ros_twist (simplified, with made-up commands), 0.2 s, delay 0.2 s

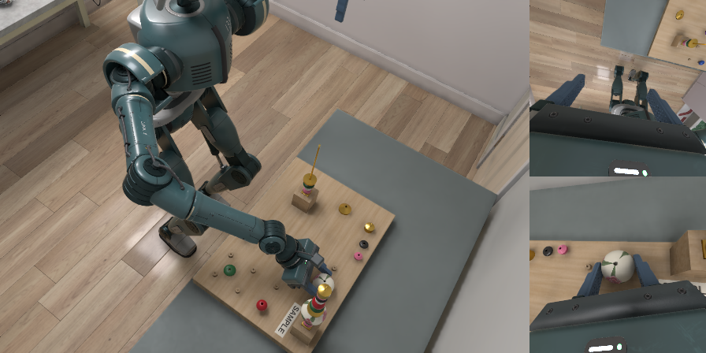R 685 -280 62, 68 19 -71, 27 -96 0, 54. L 391 214 456, 0 0 -100, 0 -100 0, 110. Base. Camera 741 -745 1118, -28 50 -82, 82 57 7

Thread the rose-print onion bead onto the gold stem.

right_twist: {linear: {x: -0.105, y: 0.064, z: 0.133}, angular: {x: 0.00, y: 0.00, z: -0.16}}
right_gripper: {position: 0.052}
left_twist: {linear: {x: 0.000, y: 0.000, z: 0.000}, angular: {x: 0.00, y: 0.00, z: 0.00}}
left_gripper: {position: 0.110}
cmd_vel: {linear: {x: 0.000, y: 0.000}, angular: {z: 0.00}}
